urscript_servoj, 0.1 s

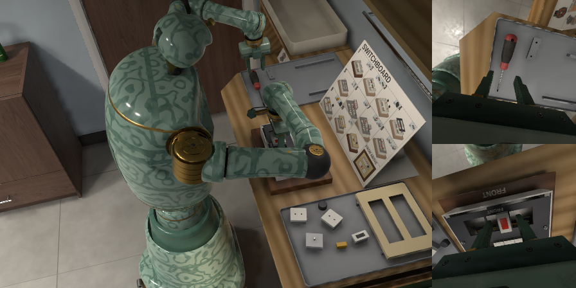R joints 90 15 -92 112 113 -108 -47, 385 -5 91, 0 1 -100, 3 100 1, 51. L joints 76 78 -72 120 116 -106 -15, 409 370 110, 0 0 -100, 100 -2 0, 44. Torso joints 268. Base. Camera 85 -1005 1242, 6 67 -74, 97 -21 -11
servoj([1.5736, 0.2651, -1.6093, 1.9489, 1.9738, -1.8827, -0.8217]) # right
rq_move(137) # right
servoj([1.3256, 1.3548, -1.2550, 2.1007, 2.0225, -1.8462, -0.2701]) # left
rq_move(153) # left
set_torso([0.268])
set_base([0.000, 0.000, 0.0000])

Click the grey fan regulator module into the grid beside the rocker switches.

servoj([1.5852, 0.2645, -1.6059, 1.9501, 1.9881, -1.8855, -0.8195]) # right
set_base([0.000, 0.000, 0.0001])
